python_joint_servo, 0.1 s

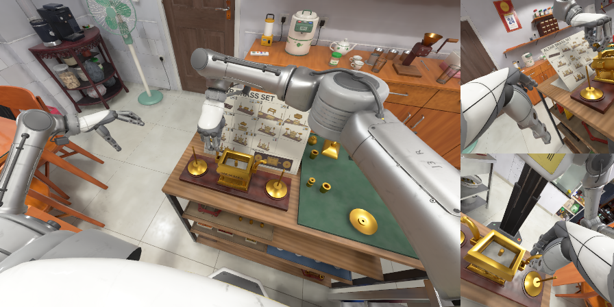R joints 93 0 -74 59 125 -96 -101, 503 197 195, -1 -2 -100, -100 3 1, 4, tips 16 38 134, 25 60 135, 7 57 135, -11 47 61. L joints -13 48 34 115 92 -69 -20, 466 525 177, 25 -38 -89, -88 30 -38, 104, tips 9 10 133, 25 -112 135, 6 -113 135, -11 -113 131. Torso joints 801. Base. Camera 127 29 654, 60 19 -78, 30 -95 0
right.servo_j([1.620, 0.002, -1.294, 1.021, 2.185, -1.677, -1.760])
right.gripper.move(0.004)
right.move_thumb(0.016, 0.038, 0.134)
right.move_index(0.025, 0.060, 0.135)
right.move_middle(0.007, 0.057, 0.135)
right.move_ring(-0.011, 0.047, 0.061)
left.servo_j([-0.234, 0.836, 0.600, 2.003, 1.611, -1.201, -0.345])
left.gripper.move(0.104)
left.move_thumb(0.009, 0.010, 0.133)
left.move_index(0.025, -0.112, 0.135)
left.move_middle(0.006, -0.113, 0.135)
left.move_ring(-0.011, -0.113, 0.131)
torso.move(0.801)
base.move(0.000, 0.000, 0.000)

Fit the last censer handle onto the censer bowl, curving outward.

right.servo_j([1.610, -0.010, -1.301, 1.013, 2.168, -1.673, -1.770])
right.gripper.move(0.000)
right.move_thumb(0.014, 0.048, 0.131)
right.move_index(0.023, 0.052, 0.132)
right.move_middle(0.006, 0.053, 0.134)
left.servo_j([-0.234, 0.835, 0.600, 2.004, 1.611, -1.201, -0.345])
